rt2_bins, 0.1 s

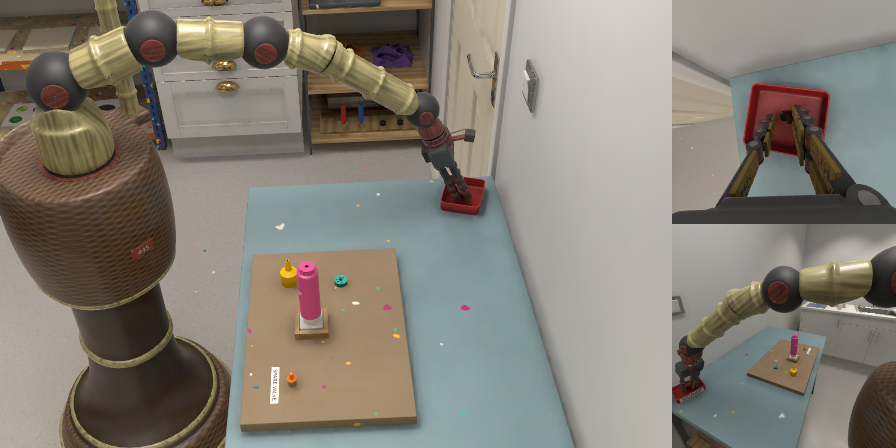R 607 706 36, 26 31 -91, 58 -81 -11, 26. Base. Camera 1429 -667 1275, -52 56 -65, 76 65 -4

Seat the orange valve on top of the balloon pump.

0 128 127 136 128 128 128 204 128 128 128
